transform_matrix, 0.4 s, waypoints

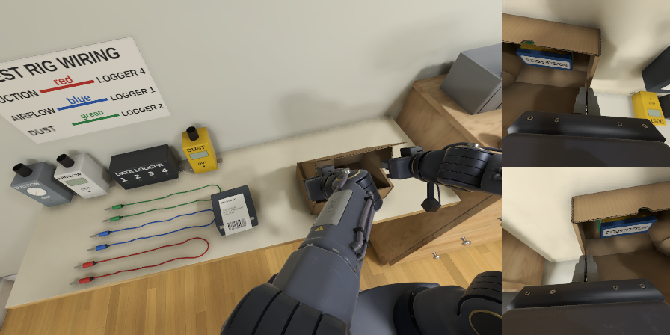R 424 -221 134, 63 -8 -77, 16 99 3, 2. L 450 -14 134, 63 -7 -77, 8 100 -3, 2. Base. Camera 160 212 692, 58 -11 -81, -31 -94 -10
right matrix: -0.757 0.163 0.633 0.424 0.142 0.986 -0.084 -0.221 -0.638 0.026 -0.770 0.134; gripper: 0.002
left matrix: -0.769 0.083 0.634 0.450 0.048 0.996 -0.072 -0.014 -0.638 -0.025 -0.770 0.134; gripper: 0.002
base: 0.000 0.000 0.000

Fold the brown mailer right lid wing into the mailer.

right matrix: -0.661 0.155 0.735 0.416 0.130 0.987 -0.092 -0.219 -0.739 0.035 -0.672 0.117; gripper: 0.000
left matrix: -0.669 0.090 0.738 0.440 0.036 0.995 -0.088 -0.012 -0.743 -0.033 -0.669 0.117; gripper: 0.000
